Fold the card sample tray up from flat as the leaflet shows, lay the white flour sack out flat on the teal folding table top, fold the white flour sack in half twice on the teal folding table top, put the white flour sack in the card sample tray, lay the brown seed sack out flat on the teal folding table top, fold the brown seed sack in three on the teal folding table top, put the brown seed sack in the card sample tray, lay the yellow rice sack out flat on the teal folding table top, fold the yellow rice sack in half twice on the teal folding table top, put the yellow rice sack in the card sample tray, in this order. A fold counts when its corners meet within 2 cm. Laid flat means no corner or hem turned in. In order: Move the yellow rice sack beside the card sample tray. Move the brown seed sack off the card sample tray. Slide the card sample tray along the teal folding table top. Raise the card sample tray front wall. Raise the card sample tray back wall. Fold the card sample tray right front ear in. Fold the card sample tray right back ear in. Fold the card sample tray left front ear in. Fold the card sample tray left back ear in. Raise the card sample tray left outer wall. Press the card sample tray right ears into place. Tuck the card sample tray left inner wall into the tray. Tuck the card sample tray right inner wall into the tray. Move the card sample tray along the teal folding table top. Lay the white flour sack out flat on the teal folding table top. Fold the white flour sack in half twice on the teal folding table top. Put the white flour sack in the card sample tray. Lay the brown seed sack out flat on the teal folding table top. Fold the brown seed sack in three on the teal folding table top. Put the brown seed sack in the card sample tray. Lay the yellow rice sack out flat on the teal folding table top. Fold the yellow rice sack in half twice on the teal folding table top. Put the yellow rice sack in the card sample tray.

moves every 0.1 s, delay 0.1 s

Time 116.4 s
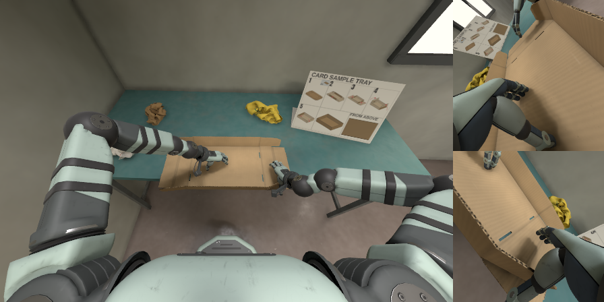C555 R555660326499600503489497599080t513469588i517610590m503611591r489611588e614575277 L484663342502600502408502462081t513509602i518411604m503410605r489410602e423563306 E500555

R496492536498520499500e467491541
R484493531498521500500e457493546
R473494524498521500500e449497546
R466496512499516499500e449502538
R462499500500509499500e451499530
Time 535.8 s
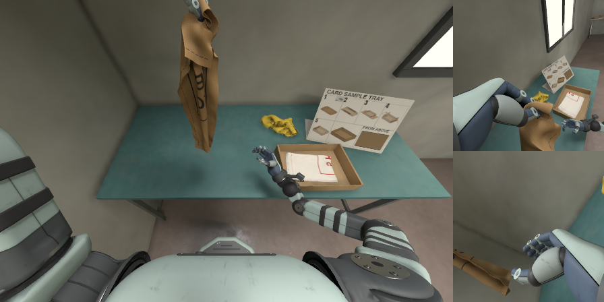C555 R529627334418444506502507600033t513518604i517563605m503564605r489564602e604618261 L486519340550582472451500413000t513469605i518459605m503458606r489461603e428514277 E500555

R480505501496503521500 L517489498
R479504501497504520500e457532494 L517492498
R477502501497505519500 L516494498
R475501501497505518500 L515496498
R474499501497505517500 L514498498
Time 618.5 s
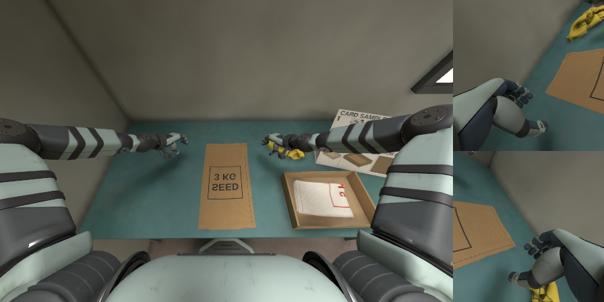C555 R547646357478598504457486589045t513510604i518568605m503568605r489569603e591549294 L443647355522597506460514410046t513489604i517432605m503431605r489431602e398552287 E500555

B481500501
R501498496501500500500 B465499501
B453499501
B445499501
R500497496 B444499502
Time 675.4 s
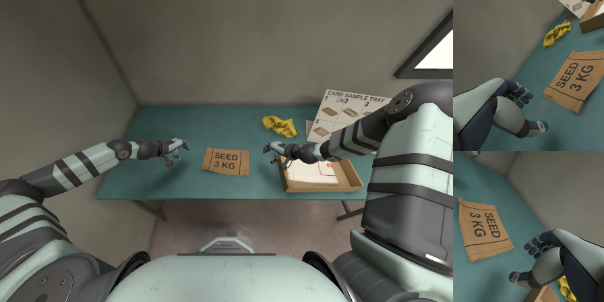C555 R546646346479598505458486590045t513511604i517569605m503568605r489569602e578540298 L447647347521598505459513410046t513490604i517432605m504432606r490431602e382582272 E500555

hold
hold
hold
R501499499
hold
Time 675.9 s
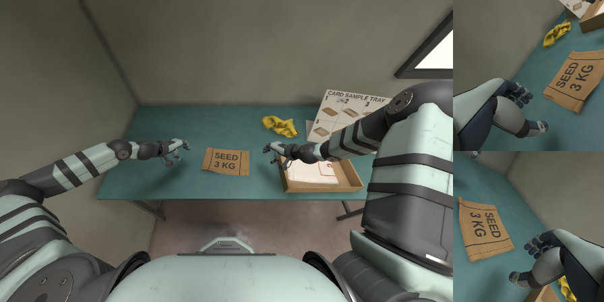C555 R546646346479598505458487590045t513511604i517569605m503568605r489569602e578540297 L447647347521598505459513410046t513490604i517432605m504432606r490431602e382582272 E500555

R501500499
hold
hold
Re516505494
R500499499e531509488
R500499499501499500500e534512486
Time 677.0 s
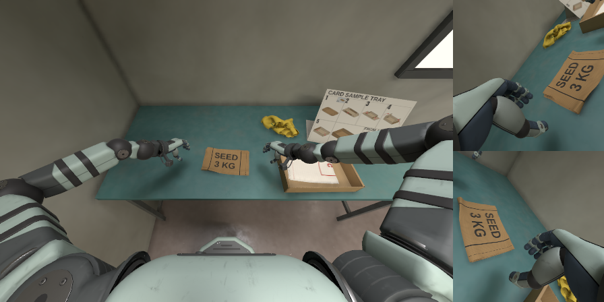C555 R546646346479598505458486590045t513511604i517569605m503568605r489569602e598548288 L447647347522598504459513410046t513490604i517432605m504432606r490431602e382582272 E500555

Re519523488
Re516524489
R500499499e514525490
R499498500e511522491
R500499499501499501500e508522493
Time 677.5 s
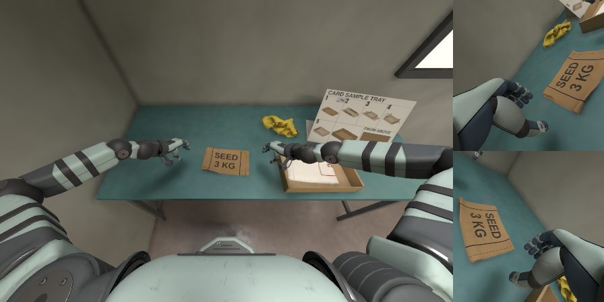C555 R546646345479598505458487590045t513511604i517569605m503568605r489569602e609562281 L447647347522598504459513410046t513490604i517432605m504432606r490431602e382582272 E500555

R499499499e508523492
R500499500500500500500e506521494
R500500499e504520494
Re504518494
R499498499e502519495
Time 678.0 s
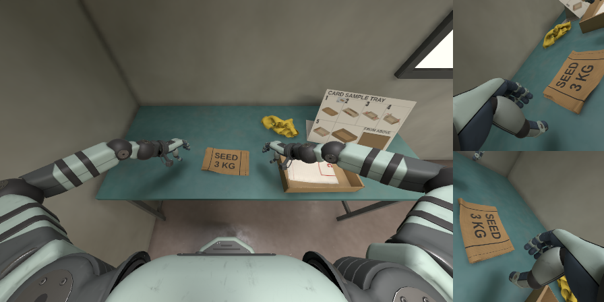C555 R546646346478598505458487590045t513511604i517569605m503568605r489569602e613572277 L447647347521598504459513410046t513490604i517432605m504432606r490431602e382582272 E500555

Re501517496
Re501516496
R500499500501500500500
hold
hold
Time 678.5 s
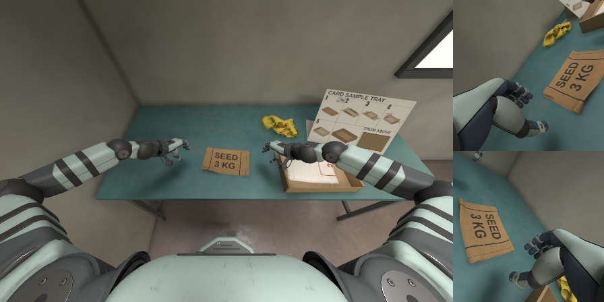C555 R546646346479598505458487590045t513511604i517569605m503568605r489569602e614581274 L447647347521598504459513410046t513490604i517432605m504432606r490431602e382582272 E500555

hold
R487512498498501497500t500503500i500497500m500497500r500497500 L511512500498499504500t500497500i500503500m500503500r500503500
R474526498495501493500t500505500m500499500r500496500 L523525500496499507500t500495500m500502500
R470532499494501492500t501517498i500491499m500496500 L527531502495499508500t501482497i500510499m500505499
R470531499494502492500t500501500i500498500m500498500e470515531 L526531502494498508500t500498500i500502500m500502500
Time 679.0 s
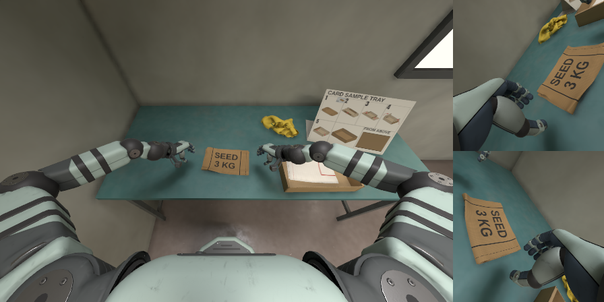C555 R539653346485599500458493590039t513514604i517566605m503567605r489566602e610583280 L453654348515599500459507409040t513486604i517434605m504434606r490434602e386584278 E500555

R470530497495502491500t500508499i500495500m500497500e467516530 L527530500494498509500e532515528
R470529496495501491500t499493501i500503501m500500501e463514529 L527528500495498509500
R470529497495501492500e460516526 L527529500495499509500
R471529498495502492500i500503500 L525529500495499508500
R480526498496502494500 L518526500497499506500t500501500
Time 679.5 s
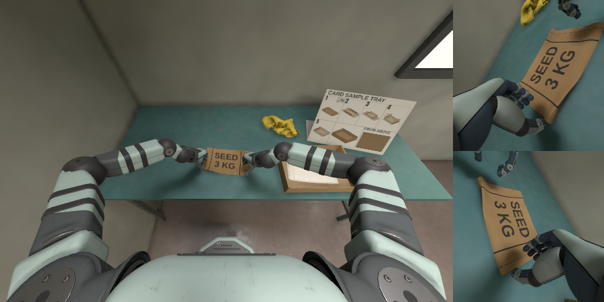C555 R523671344501599490461510592036t512516604i517564606m503565606r489565602e591591295 L467671348499599489462490408037t513485604i517436605m504435606r490434603e404591293 E500555

R488523498498501497500 L510523500499499503500
R495520498 L504520499
R499517496 L501517495
R501510485501500500500 L500510482
R501503473502500501500 L499503469502500500500e485507489
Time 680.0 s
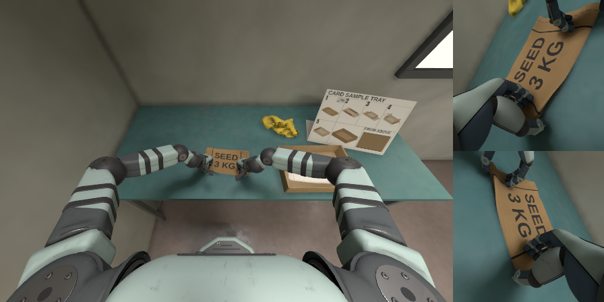C555 R519682342505599487463514592038t512514604i517565605m503565606r489565602e581597299 L471683347495599488463487408038t513486604i517436605m504435605r490434603e413597296 E500555

R501500465502500501500 L498502460502500499500e481507486
R501500463502500501500e515507488 L498501457501500499500i501500500m499500500e481506486
R501501464m500499499e514508488 L498502458501500499500
R501500466501500501500 L498502459501500499500
R501500466502500501500 L498501459501500499500
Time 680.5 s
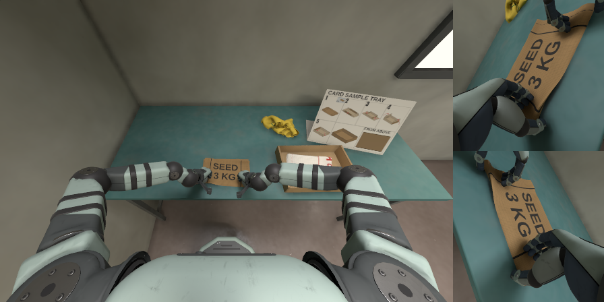C555 R519683325504600491462510592038t512514604i517565605m503565605r489565602e588600294 L471683327497600492463491408038t513486604i518436605m503435605r490434603e404599289 E500555

R501500468503500501500 L499502461502500499500
R500501477506500502500 L499503472506500498500e487511482
R500502486509500503500i500499500 L499503483509500497500e487513480
R500503490510500504500 L498504487510500497500e491513481
R500503493511501504500 L499504491511500496500e496515484
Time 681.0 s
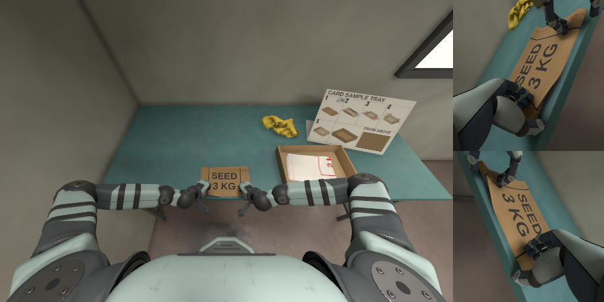C555 R519683313500600502462498592038t512514604i517565605m503564605r489565602e594602289 L471684314501600503463503407038t513486604i518435605m503435605r490434603e396603281 E500555

R500503496512501504500m500501501e492511500 L498504494512499496500m501500500e500518486
R501503497512501504500e489518498 L497504496512499497500e503521486
R501503498513501504500e488522494 L498505496512500497500e505522485
R501505498515500505500e487531486 L498506496515499496500e509525484
R501507498521501507500e486542473 L498507495521499494500m500501501e514531480
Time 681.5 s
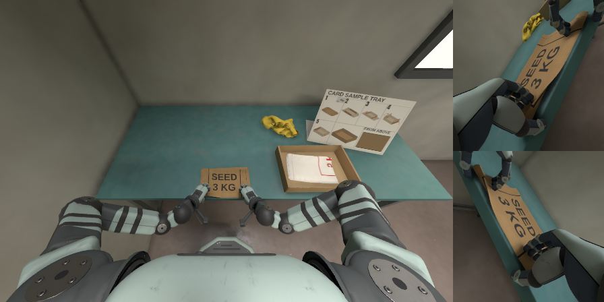C555 R520685312493597524464475590038t512514604i517565605m503565605r489565602e591609287 L471685312507597525464526410039t513486604i518435605m504434605r490434603e396613273 E500555

R501506497521501506500e488539471 L498507495520499495500e513528479
R501503498512501503500e493521482 L498504497512499497500i499501500
R500501500m500499500 Lm500503500
R499501501501500500500 Lm500504499
hold
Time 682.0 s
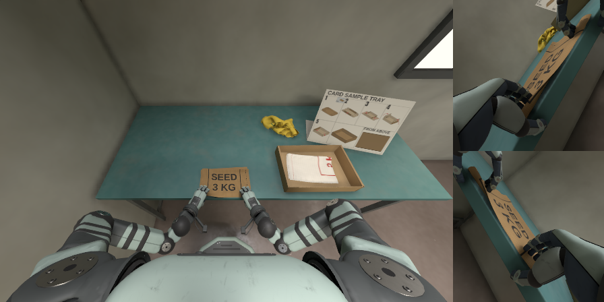C555 R520687312487588545467453582038t512514604i518565605m504565605r489565602e587623277 L471687312513588546468548418040t513487604i517435605m504434606r490434602e401623266 E500555

hold
R499500498505501501500t500503500i500497500m500497500r500497500e497509491 L499502498504499500500t499500500i500503500m500504500r499504500
R499501496510502502500t500505500i500495500m500495500r500495500e495517481 L499502496509499499500t499500500i500505500m500505500r499505500e508514487
R499501495511502503500i500495500m500495500r500495500e495520475 L500502494512498498500t499500500r500505500e509517480
R499501495512502503500t500505500i500495500m500494500r500495500e496519471 L500502494512498498500t500499500i500505500m500506499r500505500e510518478
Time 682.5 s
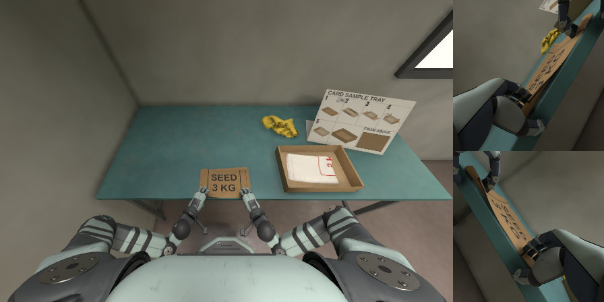C555 R519687311486583553469445577032t512517604i518562605m504562606r489561602e585627273 L471687311513583554469555422038t512487604i517437605m504436606r489438603e403626263 E500555

R499501495512502502500t501503499i500498499m500498499r500495500e495518469 L500502495511498498500t501500500i500505500m500506499e510516479
R499501495512502502500t502517496i500490498m500495498r500495500e493517470 L500502495512498498500t501495499i500503499m500502499r500504500e512515479
R500501496512502502500t500501500i500497500m500498500r500499500e491515471 L500502495512498498500t502480496i500511497m500505498e513515479
R500501496511502502500t500508498i500495499m500497499r500498500e490513474 L500502495511498498500t500498500i500504500m500503500r500500499e513513480
Rt500504499m500497500r500497500e493508484 L500501497507499499500e509508487
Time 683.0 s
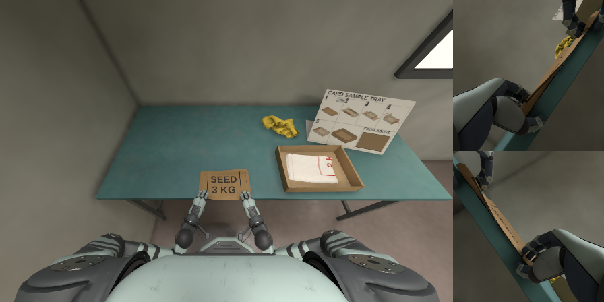C555 R519687309485569571473428564018t513526603i518557605m504557605r489556602e583636257 L471688309515569571474572435024t514478603i518442605m504442604r489443603e409634252 E500555

R500500499502501501500t500495501i500501500m500500501r500502500 Lt500497500i500503500m500501500r500503500
Ri500502501 Lt500492499i500504499m500502499
R500500500500500500500t499493502 Lt500500501i500501500m500501500r500499500
Ri500501501m500501500 Lt500497500i500503499r500499500
Lt500495499i500505499m500502500r500503500
R499500500 Lt500494499i500506499r500505500
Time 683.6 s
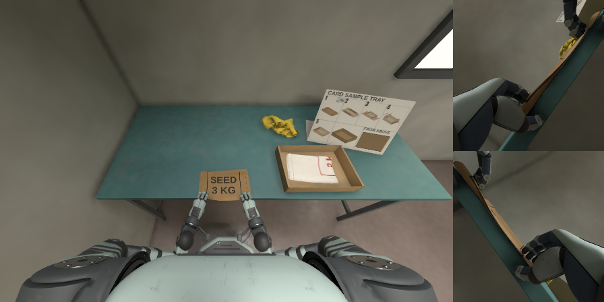C555 R519687309485566573475426562023t513521605i518558605m504557606r489558602e581638253 L471688309515566574475574438024t513479604i518442605m504442605r489444602e411636249 E500555

R499501501i500499500 Lt499500500i500501500m500501500r500498500
hold
Li500501500r500496499
Lm499500500r500498500
Lt499500501i500502500
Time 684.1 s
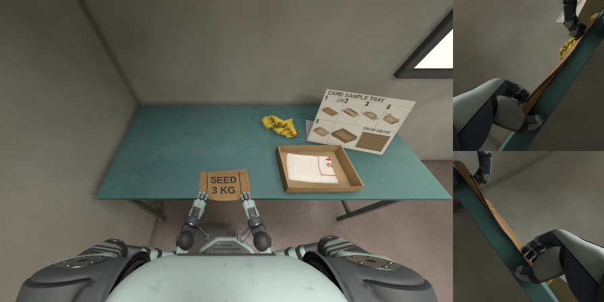C555 R519687310485566573475426562024t512521605i518558606m504557605r489558602e580638254 L471687309514566574475574438024t513478604i518442605m504443605r489442602e411636249 E500555

Rt500504500i500495500m500496500r500496500 L500500500t499501500i500504500m500503500r500503500
R500499499501500500500t500506500i500493500m500495500r500494500e501501496 L500499499t500501500i500506500m500505500r500505500
R499498498t500506500i500492500m500494500e501501493 L500499498501500500500i500506500m500505500r500505500e500501494
R499498497501500500500t500501500i500491499m500494500r500494500e501501493 L500499498i500508499m500506499r500505500e500502492
R499498497501500501500i500490498m500494499r500494500e501501494 L500498497501500499500i500509499m500507499r500505500e500501492
R500498497501500501500i500490499m500493499r500494500e501501494 L500498497501500499500i500507499r500505500e500501493
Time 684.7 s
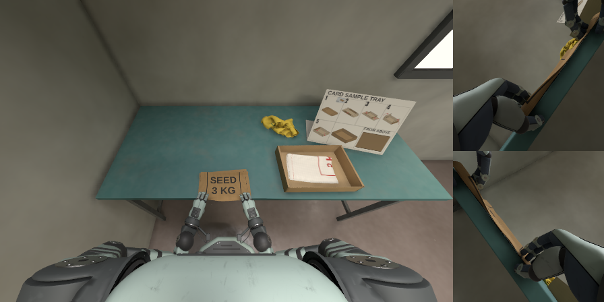C555 R519686309485565574475425561015t513525605i518553607m503552606r489551602e581638251 L472687308515565574475575439022t513479604i518445606m503446606r489447602e411637247 E500555

R500498497501500500500m500494499r500494500e501501493 L500499497501500500500i500502499m500506500r500505500e500501494
R499499497501500500500i500498499m500494500r500494500e501501493 L501498497501500500500m500506500r500505500e500501494
R499499497m500494500r500494499e501501494 L501498497m500506499r500506500e500501493
R500498497m500494500r500494499e501500494 L500498498m501508499r500506500e499500494
R500498498m500493499e502500494 L499498498m501508499r500506500e498499495
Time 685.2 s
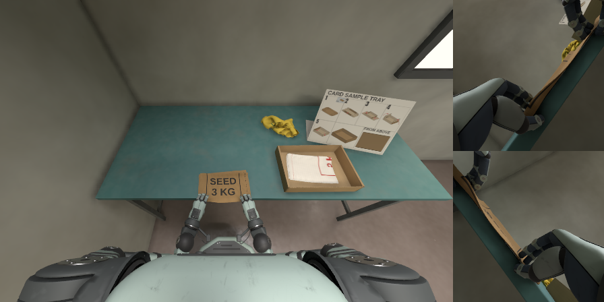C555 R518685308484564575476423560009t512524605i518547606m503545606r489543603e581639248 L472686307515564576476577440016t513479604i518449605m503452607r489455603e411637243 E500555

R500498498t502517495i499490497m500494497e502500494 L499498498m500508499r501505499e498500495
Rt504533485i498481492m501490493e502500495 L500498498t500492499i500503500m500504498r501501499e499500495
R501499499t506542473i498475486m502486490 Lt502475492i499512495m501509494
Rt506540474 Lt505462481i499521490m502513491
Ri498475486 Lt506462477i499521489m502516491r500501500
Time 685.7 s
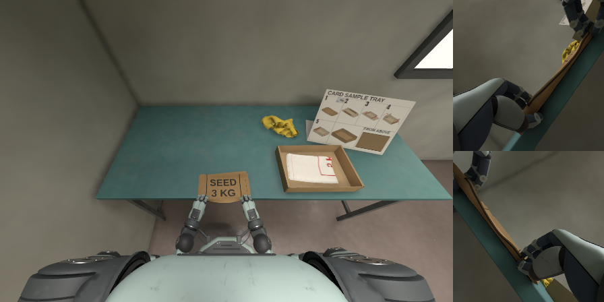C555 R518684308484564575476423559000t513531603i518544605m502542605r489539602e582639246 L472685307515564576476577440005t513472603i518454604m503457606r490460602e410637241 E500555

Ri498474485
Ri498473485m502484491 Lr500502500
Rt507539474 Lt506465477i500522489m503518491r500503500
R500497500 L498499499i499522488
R500487500i497473485e507497498 L498489499t506463476i499523488m503519490e492496495
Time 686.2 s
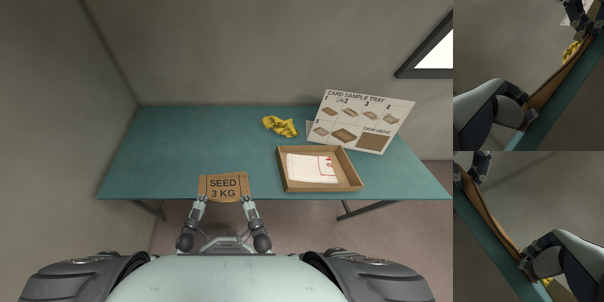C555 R518684308484564575476423559000t512532603i518544606m503543606r489539602e582639246 L472684307515563576476577441000t513468603i517455604m502457606r489460603e410637242 E500555

R501478505500499500500i497472484m502483490e513494502 L499479505e487493497
R501472517500498500500 L499472517500502500500i498523488e484489509
R501470528500496500500t507540473m502483490 L500469529501504500500t506462475i498523487e482485522
R501470533501495500500 L500470534500505500500e483483527
R501470535500495500500m502483490 L500470535499505500500i498524486
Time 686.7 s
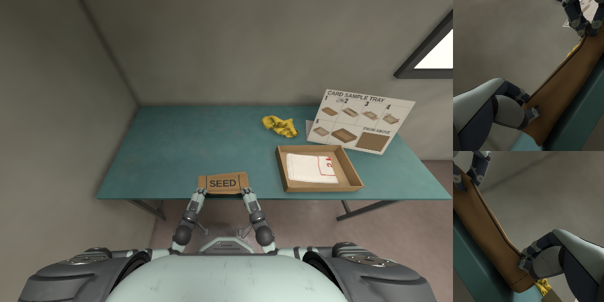C555 R518673315482564575474424559000t512532604i518543606m503542606r489540602e589634251 L472673314517563575474577441000t514469603i518457605m503460606r490462602e403632245 E500555

R500471534497496498500 L500470534497503501500
R500471533494497497500 L500470534495502503500
R500470534494498497500 L501470534494502503500t506461475
R500469533493498496500e511478523 L501469533493502503500e489478523
R499467529491498496500t507541473e511475522 L501467529491502504500e489475521
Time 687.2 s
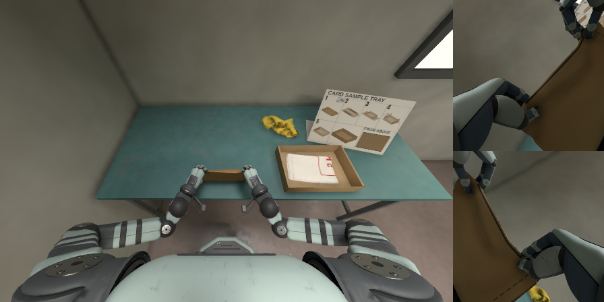C555 R518657334480569569468429562000t512531604i518543606m503542607r489540602e597624265 L472657333519569570468571438000t514469603i517457605m503460607r490462602e396622259 E500555

R499464523490498495500e512471523 L501463524490502505500t506461474e488471522
R499462516489499494500e512467523 L502462517489502506500e489468522
R499462512489499493500e511461525 L503461512489501506500e490462525
R499466509490499494500e508457525 L502466509490500506500e493459526
R500473507491499495500m502482489e503459525 L501472508491500505500e498461525
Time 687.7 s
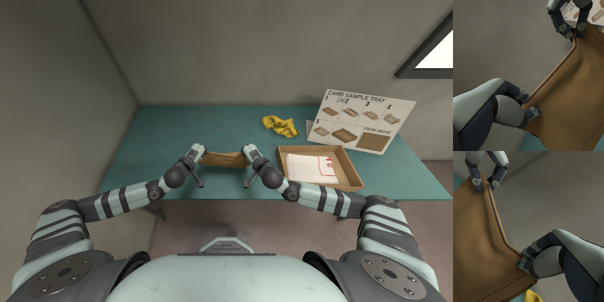C555 R518638346486583554460445574000t513532604i518543606m503542607r489540602e603607277 L472638345513583555461555426000t515468603i518456605m503461606r490462602e390606270 E500555

R500476506492499495500e496462525 L501475507492501504500e503463525
R501482505494500496500e493472520 L499481504493500504500e505471520
R501492502496501498500i497472484 L499491501e504486511
R501499498 Le502497504
hold
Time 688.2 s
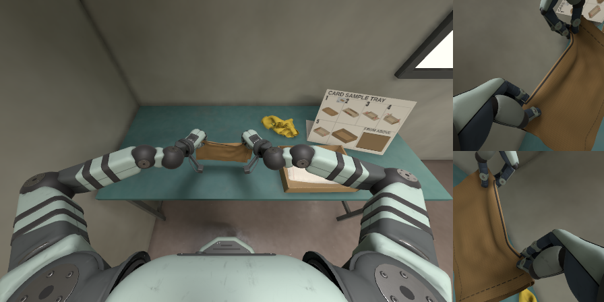C555 R518627349492590544457457580000t513532604i518543606m503542607r489540602e602591287 L472627348507590544458543420000t515468603i518456605m503462606r490462602e390590280 E500555

hold
Ri497473483
L500500499
L500501500
hold
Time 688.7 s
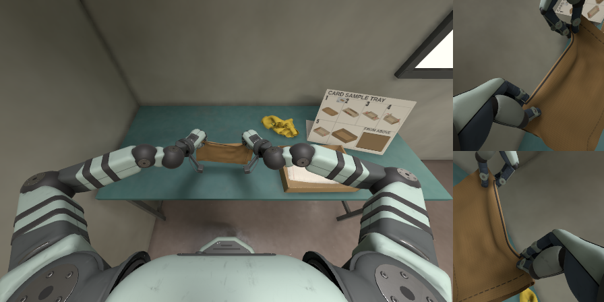C555 R518627349492590543457458580000t513531604i518543606m503542607r489540602e602590287 L472627348507590544458542420000t515468603i518456605m503462606r490462602e390590281 E500555

hold
R500499499
hold
hold
Ri497473484
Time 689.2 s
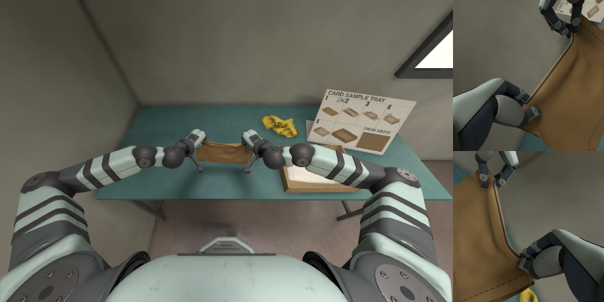C555 R518627349492590543457458580000t513531604i518543606m503542607r489540602e602590287 L472628349507590543458542420000t515468603i518456605m503462606r490462602e390590281 E500555

hold
hold
Rt507541472
hold
hold
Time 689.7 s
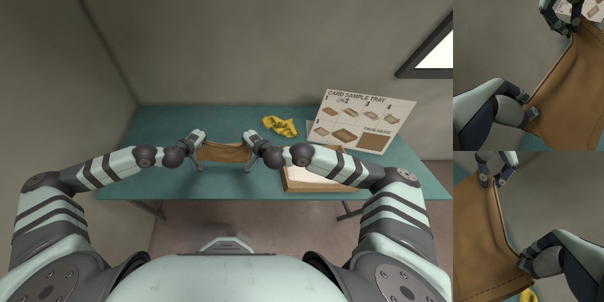C555 R518627349492590543457458580000t513532604i518543606m503542607r489540602e602590287 L472628349507590543458542420000t515468603i518456605m503462606r490462602e390590281 E500555

hold
hold
hold
hold
hold
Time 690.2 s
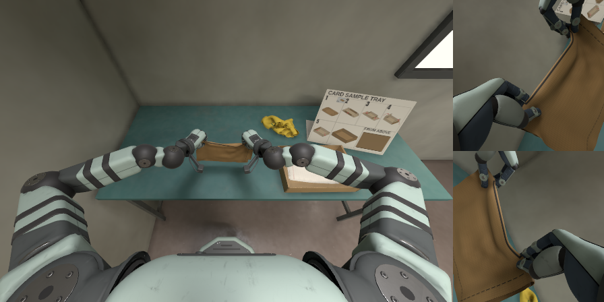C555 R518627349492590543457458580000t513532604i518543606m503542607r489540602e602590287 L472628349507590543458542420000t515468603i518456605m503462606r490462602e390590281 E500555

B500498500
B499491500
B499482500
B498474500
B498466499
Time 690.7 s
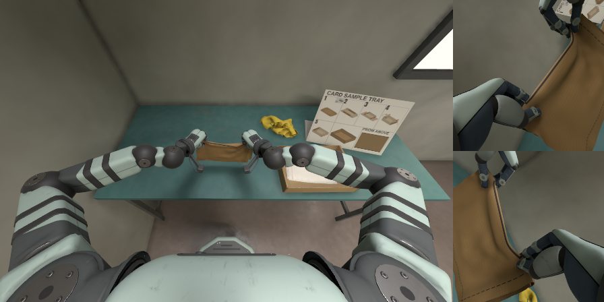C555 R519627349493590543457458580000t513532604i518543606m503542607r489540602e604590287 L472628349507590543458542420000t515468603i518456605m503462606r490462602e392590281 E500555

B497458499
B497452500
B497446500
B497442500
B496439499
